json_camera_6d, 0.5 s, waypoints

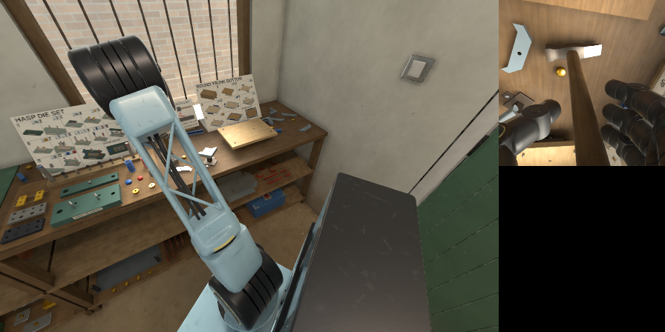R -425 -174 938, 17 48 86, -58 -65 49, 48, tips 0 -37 176, 30 35 178, 0 35 178, -30 34 178. Base. Head -61 42. Camera 691, 0 -74 -67
{"arm": {"position": [-0.425, -0.174, 0.938], "rotation": [-0.796, 0.581, -0.169, -0.581, -0.654, 0.485], "gripper": 0.048, "thumb": [0.000, -0.037, 0.176], "index": [0.030, 0.035, 0.178], "middle": [0.000, 0.035, 0.178], "ring": [-0.030, 0.034, 0.178]}, "base": [0.000, 0.000, 0.000], "head": [-1.069, 0.738]}

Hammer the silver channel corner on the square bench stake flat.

{"arm": {"position": [-0.426, -0.171, 0.940], "rotation": [-0.795, 0.583, -0.169, -0.582, -0.654, 0.484], "gripper": 0.037, "thumb": [0.000, -0.031, 0.176], "index": [0.030, 0.028, 0.178], "middle": [0.000, 0.028, 0.178], "ring": [-0.030, 0.029, 0.178]}, "base": [0.000, 0.000, 0.000], "head": [-1.069, 0.738]}
